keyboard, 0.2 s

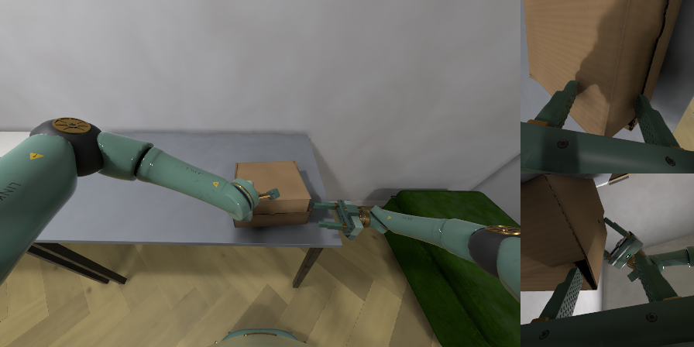R 198 510 315, -100 -8 4, -3 -9 -100, 66. L -42 485 349, 3 83 56, -3 56 -83, 71. Base. Head 0 45. Camera 617, 0 71 71, 100 0 0

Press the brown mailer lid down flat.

R> d6 r1 s1
